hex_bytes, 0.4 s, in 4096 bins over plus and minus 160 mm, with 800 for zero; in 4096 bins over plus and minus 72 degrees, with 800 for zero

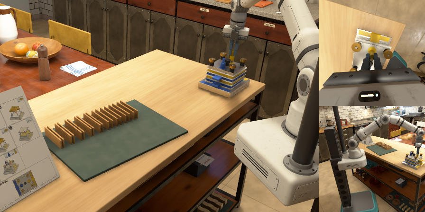R 376 615 1690, 0 100 1, 95 1 -31, 11. Base. Camera 775, 3 48 88, 100 -5 0

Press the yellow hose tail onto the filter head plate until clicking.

8047FE874800800800FFF800800800
